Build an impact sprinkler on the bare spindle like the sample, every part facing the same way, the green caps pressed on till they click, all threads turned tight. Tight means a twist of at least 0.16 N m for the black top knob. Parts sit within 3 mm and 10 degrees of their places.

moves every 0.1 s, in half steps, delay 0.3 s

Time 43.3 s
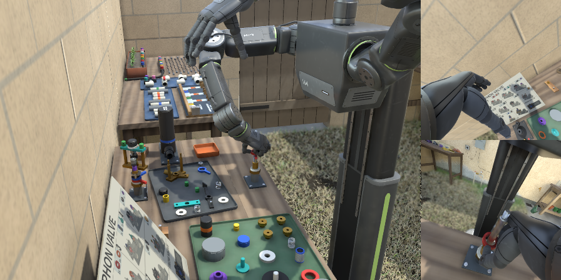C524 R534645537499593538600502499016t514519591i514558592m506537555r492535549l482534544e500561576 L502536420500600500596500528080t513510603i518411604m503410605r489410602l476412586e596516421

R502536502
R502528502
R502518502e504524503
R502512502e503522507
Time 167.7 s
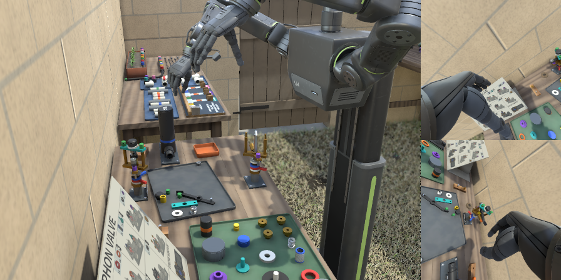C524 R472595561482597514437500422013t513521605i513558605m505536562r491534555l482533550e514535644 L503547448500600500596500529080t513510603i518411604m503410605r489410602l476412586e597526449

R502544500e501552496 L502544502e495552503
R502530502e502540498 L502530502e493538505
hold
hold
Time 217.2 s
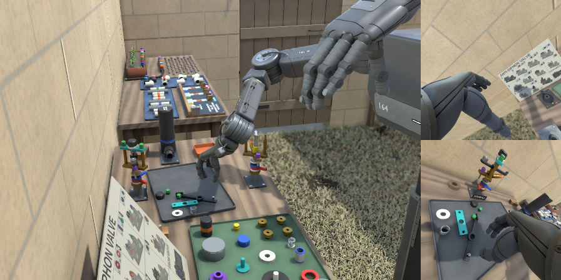C524 R495648509497600495425501567030t513518604i520561605m505560605r492534555l482533550e547575560 L539535356500600500596500529080t513510603i518411604m503410605r489410602l476412586e632515358

R495520493499584506500e473488398
R495520491499582508500e480494401
R499516492499562506500e488504427
R501508494499536504500e494504454
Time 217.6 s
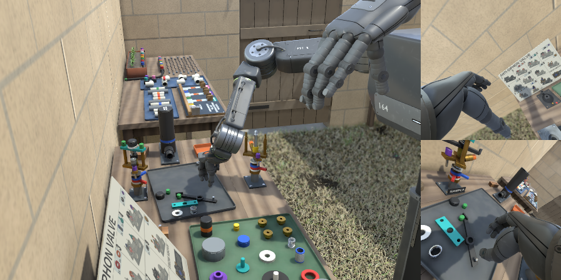C524 R493652509491600497470500595030t513518604i520561605m505560605r492534555l482533550e537564539 L539535356500600500596500529080t513510603i518411604m503410605r489410602l476412586e632515358

hold
hold
hold
hold
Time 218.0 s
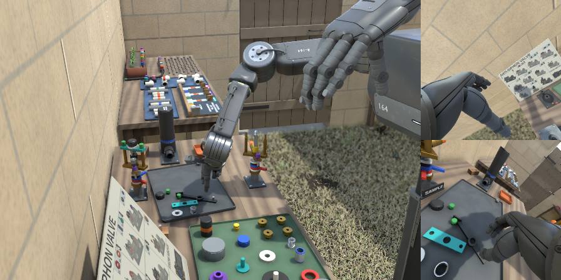C524 R493654508487599500496500600030t513518605i520561605m505560605r492534555l482533550e536564531 L539535356500600500596500529080t513510603i518411604m503410605r489410602l476412586e632515358

hold
hold
R501500504
hold
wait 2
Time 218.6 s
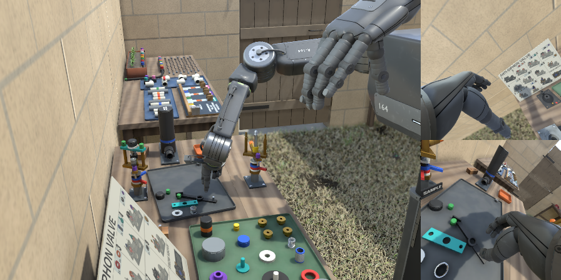C524 R493654508488599500497500600030t513518604i520561605m505560605r492534555l482533550e536564530 L539535356500600500596500529080t513510603i518411604m503410605r489410602l476412586e632515358

hold
R487512504
R475528506
R470544507
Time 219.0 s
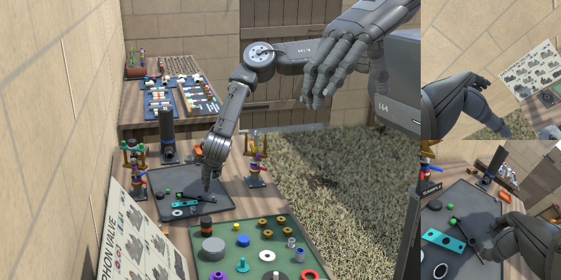C524 R493654508488599500497500600030t513518604i520561605m505560605r492534555l482533550e536564531 L539535356500600500596500529080t513510603i518411604m503410605r489410602l476412586e632515358

R474550508
R485548506500500500500
R493538503
R500524502
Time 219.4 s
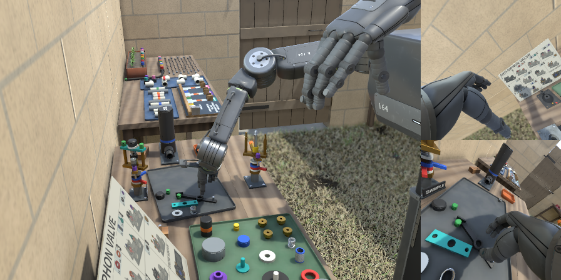C524 R489659509488599500497500600030t513518604i520561605m505560605r492534555l482533550e536568528 L539535356500600500596500529080t513510603i518411604m503410605r489410602l476412586e632515358

hold
R504504503
hold
hold
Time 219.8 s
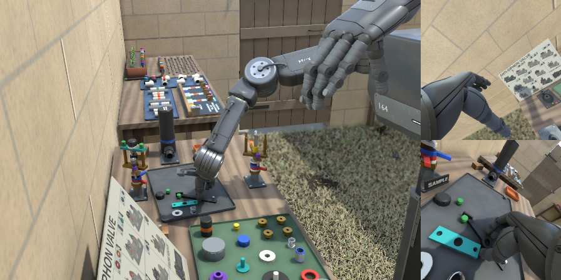C524 R487665509488599500497500600030t513518604i520561605m505560605r492534555l482533550e537574525 L539535356500600500596500529080t513510603i518411604m503410605r489410602l476412586e633515358

Rt500506500i500496500m500496500
Rm500496501
hold
Rt500505500i500496500m500496500
Ri500496500m500495500
Rt500499500i500496500m500495500
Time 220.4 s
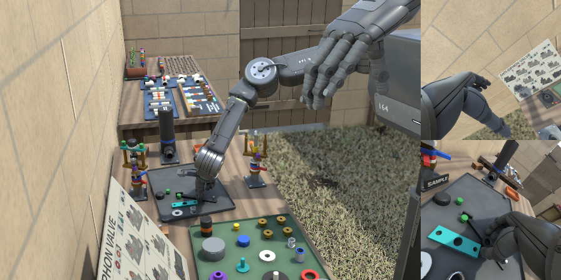C524 R487665509488599500497500600024t513522605i520558605m505558605r492534555l482533550e537574525 L539535356500600500596500529080t513510603i518411604m503410605r489410602l476412586e632515358

Rt500504499i499499500m500499500
Rt501510497i499498499m500498499r500500498l500500498
Rt502516495i499496498m500497498l501500498
Rm500496498r500500498
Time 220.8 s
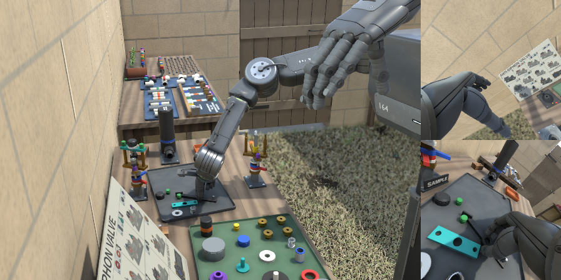C524 R487665509488599500497500600019t512523605i521555605m505555605r492534555l482533550e537574525 L539535356500600500596500529080t513510603i518411604m503410605r489410602l476412586e632515358

R502496502t501513496i499493498m500494498r500500498l501500498
R504488503r500500498
R507476505498492500500r500500498l500500498
R513466508498478500500r500500498l500500498
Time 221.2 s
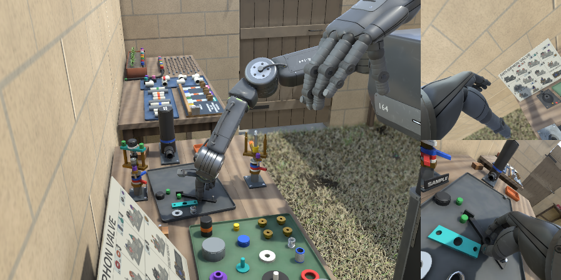C524 R487665509488599500497500600017t513526604i520556605m505555604r492534554l482533548e537575525 L539535356500600500596500529080t513510603i518411604m503410605r489410602l476412586e632515358

R520460514500458500500e496444548
R525458519500438500500t500512497r500500498l500500498
R531460522500426500500e508446583
R533460522498420498500r500500498l500501498e518462598
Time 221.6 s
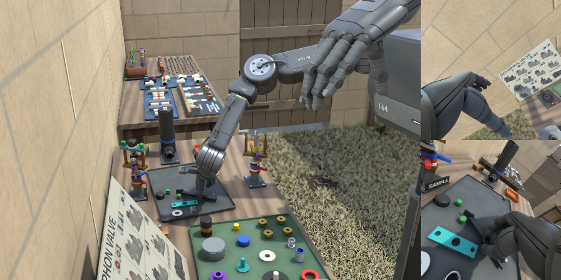C524 R488662510488599499490500600017t513526604i520556605m506555605r492534551l482533546e536569530 L539535356500600500596500529080t513510603i518411604m503410605r489410602l476412586e633515358

R535462520498418498500e533482617
R533460520498418500500e542490621
R533462520498418502500i499494499r500501499l500501499e552502621
R533462520498418502500e564508623
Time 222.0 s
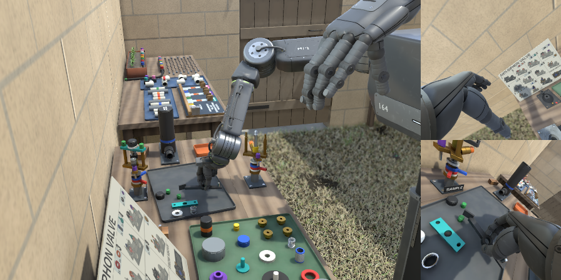C524 R492656512489599495457500590017t513525604i520556605m506555605r492534549l482533544e537562541 L539535356500600500596500529080t513510603i518411604m503410605r489410602l476412586e632515358

R535462520500416502500e575518618
R533462520500416502500e582518612
R533460522500416502500r499501499
R532462524500418500500
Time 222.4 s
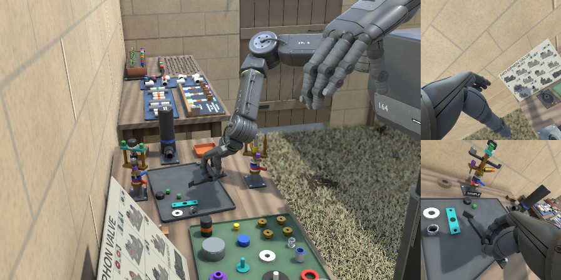C524 R498650515493599490421501561017t513525604i520556605m506555605r492535548l482535543e545561560 L539535356500600500596500529080t513510603i518411604m503410605r489410602l476412586e632515358

R533462522498418500500
R533462520498418500500e574490563
R533464520498416500500e570492555
R533464520498416500500e565496546
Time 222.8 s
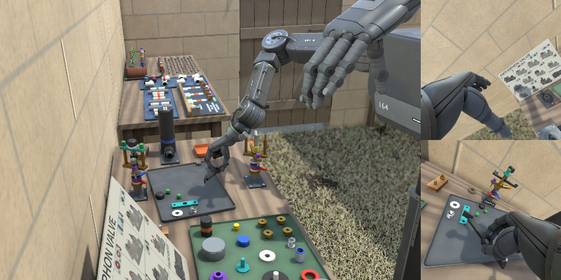C524 R503644518498599488402500519017t513525604i520556605m506555605r491536547l482535543e558562577 L539534357500600500596500529080t513510603i518411604m503410605r489410602l476412586e633515358

R533462520498416500500e557496536
R531462520498418500500
R531460520498418500500
R531462518496418499500
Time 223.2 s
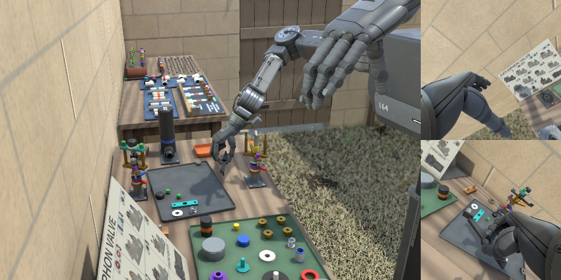C524 R509638522505599489406501467017t513525604i520556605m506555605r491536547l482535543e573561588 L539534357500600500596500529080t513510603i518411604m503410605r489410602l476412586e632515358

R532460516496416499500
R534460514496416499500
R534460514496416499500
R534460514496416497500
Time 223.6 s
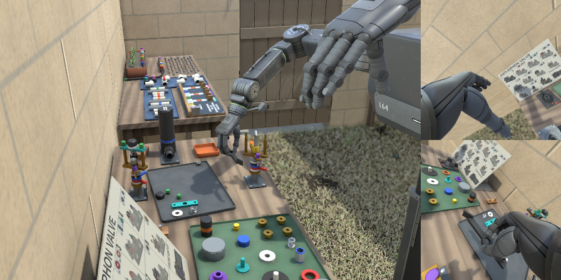C524 R514632526509599493430501428017t513525604i520556605m506555605r491536547l482535543e578560591 L539534357500600500596500529080t513510603i518411604m503410605r489410602l476412586e632515358

R536460514496416497500
R536460514498414498500
R536462516498414498500
R536462516498416498500
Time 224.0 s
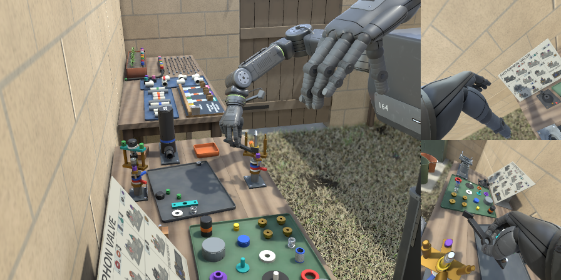C524 R519626528511599497464501407017t513525604i520556605m506555605r491536547l482535543e579560592 L539534357500600500596500529080t513510603i518411604m503410605r489410602l476412586e632515358

R536462516499418496500e467486482 Le498500502
R534462516501420496500e469482480
R528468513501434496500e471476481
R519478507500458498500e478482484
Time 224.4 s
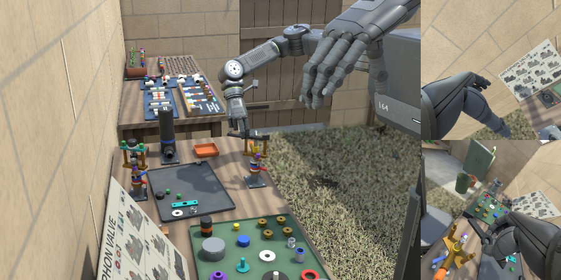C524 R525620531511599502516500401017t513525604i520556605m506555605r491536547l482535543e575558590 L539534357500600500596500529080t513510603i518411604m503410605r489410602l476412586e632515358

hold
hold
hold
R502498500500500498500
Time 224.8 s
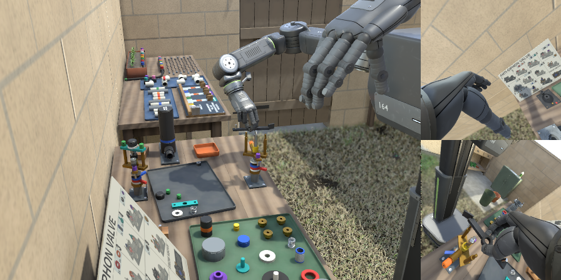C524 R529615533510599505548500412017t513525604i520556605m506555605r491536547l482535543e572556588 L539535357500600500596500529080t513510603i518411604m503410605r489410602l476412586e632515358

hold
hold
R509502506500498498500
R516504511498496498500e506492501
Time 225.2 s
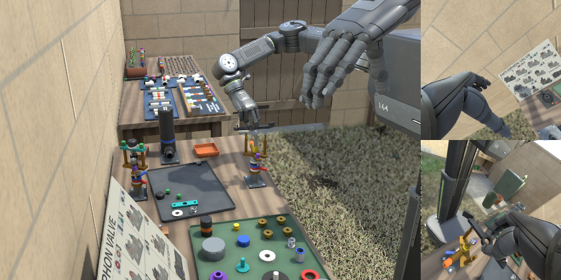C524 R529615533511599506550500413017t513525604i520556605m506555605r491536547l482535543e571555588 L539534357500600500596500529080t513510603i518411604m503410605r489410602l476412586e632515358

R522504516497496495500e510488504
R524504516497496495500e510484504
R520506514e508488503
R515506509500496498500e500496500
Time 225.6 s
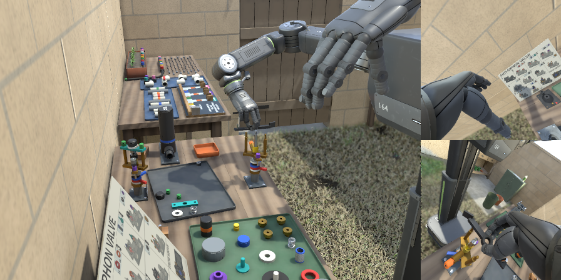C524 R530616534512599505551499414017t513525604i520556605m506555605r491536547l482535543e572555588 L539534357500600500596500529080t513510603i518411604m503410605r489410602l476412586e632515358

R507508505
R504510503
R502510500
R504512501
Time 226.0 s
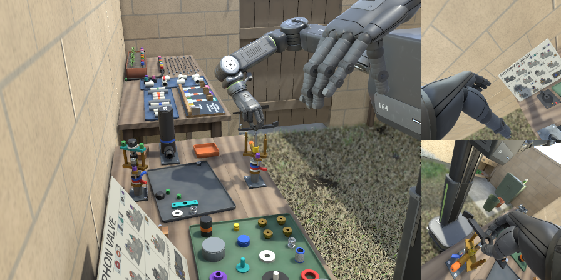C524 R533617536514599504552497415017t513526604i520556605m506555605r491536547l482535543e573554589 L539534357500600500596500529080t513510603i518411604m503410605r489410602l476412586e632515358

R504512501
R504516501e496508499
R502518500e496512499
R502522500t502512496i499493498m499495499r500501500
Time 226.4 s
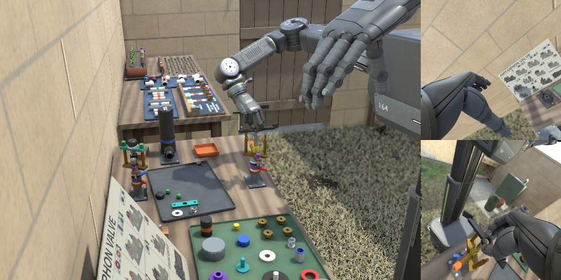C524 R533618537514599505553497415017t513525604i520556605m506555605r491536547l482535543e573554588 L539535357500600500596500529080t513510603i518411604m503410605r489410602l476412586e632515358

R502526500
R502532500
R502536500
R502538500
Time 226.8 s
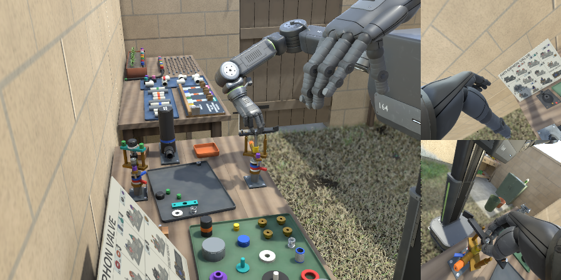C524 R533621537514599505553497415017t513526604i520556605m505555605r491536547l482535543e572555588 L539534357500600500596500529080t513510603i518411604m503410605r489410602l476412586e632515358

R502536500
R504530501
R502522500t500511497
R502512500
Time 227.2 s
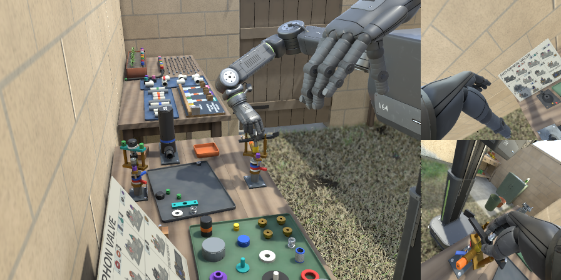C524 R533627537514599505553497415017t513526604i520556605m505555605r491536547l482535543e571556587 L539535356500600500596500529080t513510603i518411604m503410605r489410602l476412586e632515358

R502506500
hold
hold
hold
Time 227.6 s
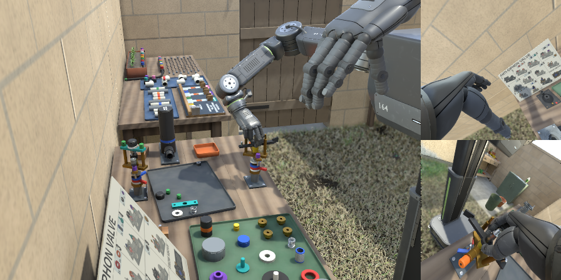C524 R533632537514599505553497415017t513526604i520556605m505555605r491536547l482535543e569557586 L539535357500600500596500529080t513510603i518411604m503410605r489410602l476412586e632515358

Rt500506499i500496499m500497499
Rt500499500i500499500m500499500
Ri500501500m500501500
Rt500499500i500502500m500502500
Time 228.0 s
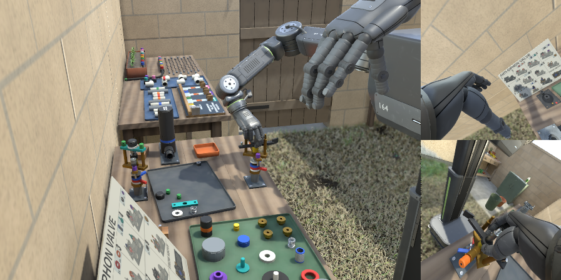C524 R533632537514599505553497415017t513526604i520556605m505555605r491536547l482535543e569557586 L539534357500600500596500529080t513510603i518411604m503410605r489410602l476412586e632515358

Rt500498500i500503500m500503500
Rt500497500i500503500m500503500
Rt500497500
Rt500497500i499500500r500500503l501498502
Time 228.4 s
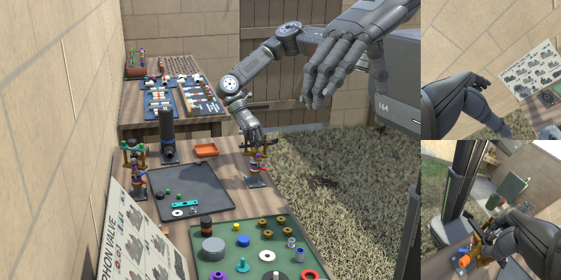C524 R533632537514599505553497415021t513524604i521558605m505557605r491536547l482535543e569557586 L539535357500600500596500529080t513510603i518411604m503410605r489410602l476412586e632515358

Rr500498505l500499504
Rr500497504l500499503
R502494500t500499500m501500500r500498504l500500505
R502486498504500503500r500499504
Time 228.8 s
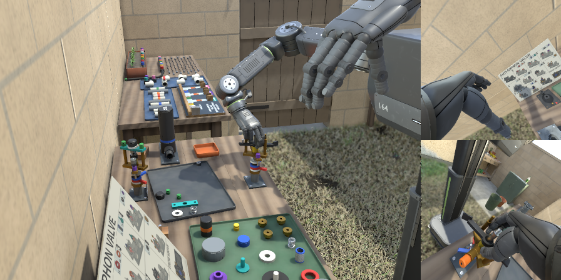C524 R533632537514599505553497415027t512520604i520560605m505559605r491536550l482533545e569557586 L539534357500600500596500529080t513510603i518411604m503410605r489410602l476412586e632515358

R500472498505500505500r500501503
R498458500r500500502
R482454499
R456460498502500500500
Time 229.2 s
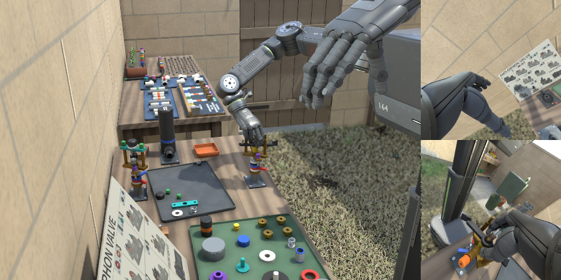C524 R533631537513599506553498415027t512520604i520559605m505559605r491534554l482533549e570557586 L539534357500600500596500529080t513510603i518411604m503410605r489410602l476412586e632515358

R432470496
R419480496
R419490509500512502500
R428502530497532506500
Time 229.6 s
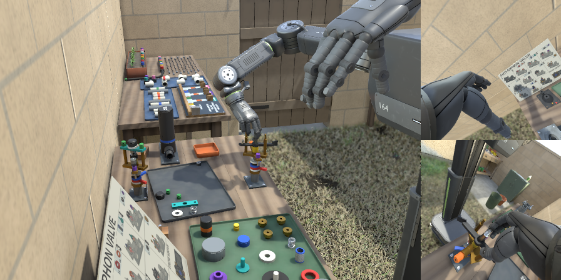C524 R529624537512599507553500415028t512519604i520560606m506559605r491534555l482533549e570556586 L539534357500600500596500529080t513510603i518411604m503410605r489410602l476412586e632515358

R434510554496554510500
R435518572498568512500
R434522580498576512500
R429526581500578514500
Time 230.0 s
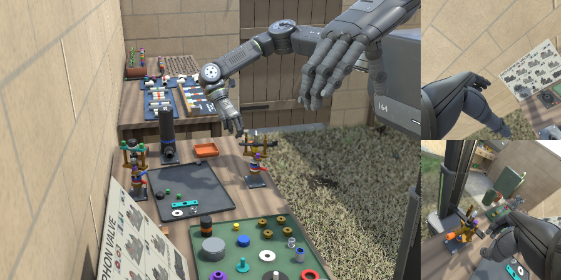C524 R516623539512599506545500410027t512519604i520559606m506559605r491534555l482533549e562555581 L538535356500600500596500529080t513510603i518411604m503410605r489410602l476412586e632515358

R430532579500580514500
R430538577502580514500
R436548576504580515500
R441556571506580513500
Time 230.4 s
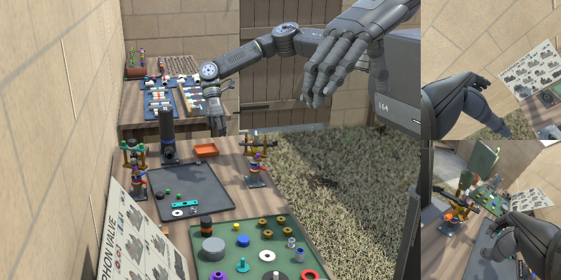C524 R503627552506600500499500400027t512519604i520559605m506559605r491534555l482533549e566558584 L539534357500600500596500529080t513510603i518411604m503410605r489410602l476412586e632515358

R446566566508580514500e504532503
R449574558508580514500
R455578551508576512500
R462576544508570512500
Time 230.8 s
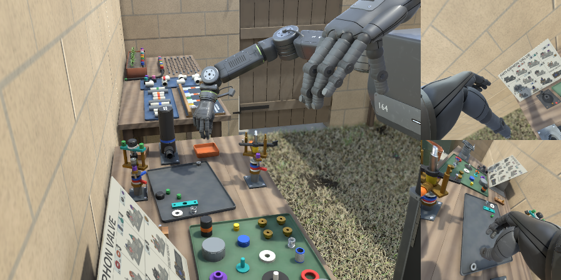C524 R492636564500600501457501410027t512519604i520559605m506559605r491534555l482533549e567561585 L539534357500600500596500529080t513510603i518411604m503410605r489410602l476412586e632515358

R470568535509562510500
R477556528507550507500e490524486
R487540518505536505500e491524490
R494524509503522505500
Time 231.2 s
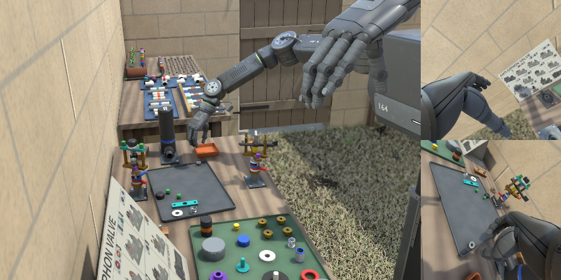C524 R486647571496600505428501431027t512519604i520559605m506559605r491534555l482533549e567565584 L539534357500600500596500529080t513510603i518411604m503410605r489410602l476412586e632515359

R499510504
hold
hold
hold
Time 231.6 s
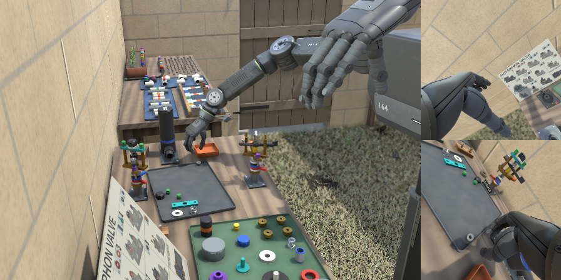C524 R483654574495600509415501447027t512519604i520559605m506559605r491534555l482533549e565569582 L539535357500600500596500529080t513510603i518411604m503410605r489410602l476412586e632515358

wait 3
R502496498
hold
hold
R502498498
hold
hold
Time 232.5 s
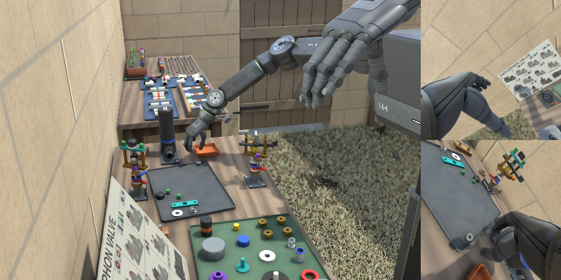C524 R483654574494599509415500447027t512519604i520559605m506559605r491534555l482533549e566569583 L539534357500600500596500529080t513510603i518411604m503410605r489410602l476412586e632515358

R509512483t500502500i500499500m500499500
R513526470500498500500t501507499i500496499m500496499r500500499
R514542466t500501500i500499500m500499500r501500500
R513550470t501505499i500497499m500497499r500500499
R508548479t500499500i501500500m500499500r500500501
R506540489t500503500i500498500m500498500r499500500
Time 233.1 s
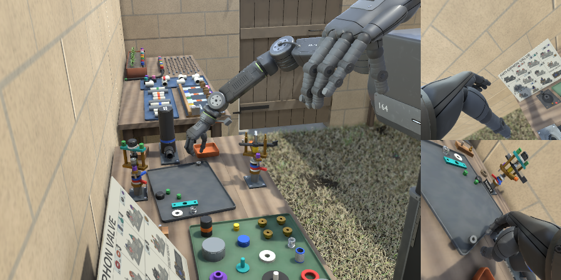C524 R484657571495599509415500447021t513523604i520557605m506557605r492534555l482533549e565570582 L539534357500600500596500529080t513510603i518411604m503410605r489410602l476412586e632515358

R503526496t500507498i500497499m499496499r500501498l500500498
R504512499t500498500i500500501m500501500r500500501l500499501
Rt500496501r500500501l500500501
R502498498500500500500i500502501
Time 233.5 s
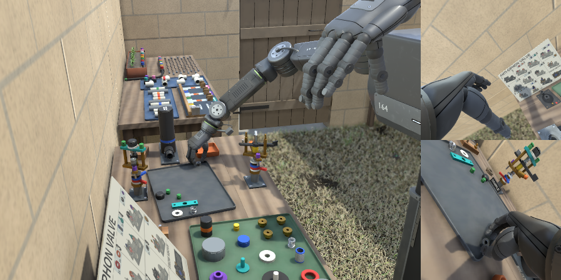C524 R485664568495599509415500447017t513526604i520555605m505555605r491534555l482533549e564574580 L539535357500600500596500529080t513510603i518411604m503410605r489410602l476412586e632515358

R502500498
Ri500502500l501500500
R502500500t500506500i500495500m500496500
hold
Rt500506500m500496500
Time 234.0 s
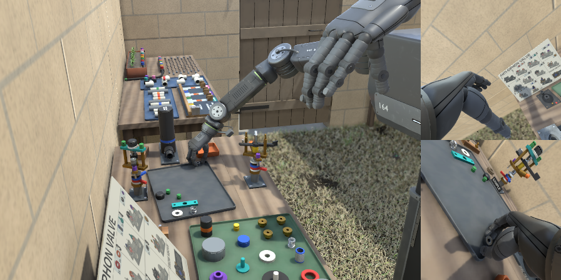C524 R485665568495599509415500447021t513522605i520555605m506557605r491534556l482533550e564575580 L539534357500600500596500529080t513510603i518411604m503410605r489410602l476412586e632515358

Rt500505500i500494500m500496501
Rt500501499i500498499m499500500
Rt500506498i500497499m500498499r500500499
Rt501511496i499496498m500496497r500500497l500500498
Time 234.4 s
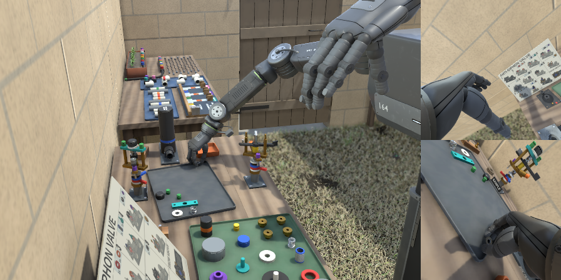C524 R485665568495599509415500447013t513527605i520552606m506553605r491534556l482533550e564575580 L539535356500600500596500529080t513510603i518411604m503410605r489410602l476412586e632515358

Rt501513496i499494498m500495498
R502496500
R502488500t501511497m500495498r500500498l501500498
R502474500500496500500m500494498r500500498
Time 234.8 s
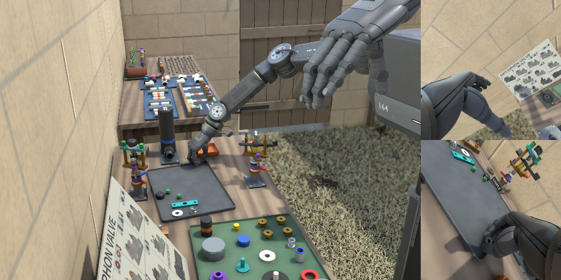C524 R485665568495599509415500447010t513529604i520550605m505553605r491534554l482533549e564575580 L539534357500600500596500529080t513510603i518411604m503410605r489410602l476412586e632515358

R502460500500490500500r500500498l501500498
R507442495500478500500
R514426488500464500500r500500498l500500498
R529414474500448500500
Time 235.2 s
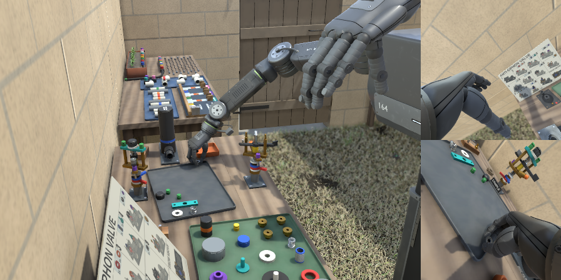C524 R485662568495599509416500445010t513529604i520550605m505553605r492534551l483533547e564573581 L539534357500600500596500529080t513510603i518411604m503410605r489410602l476412586e632515358

R549410454498434500500
R568414435498426500500r500501498l500501498
R580418422498420500500
R586422415500418500500
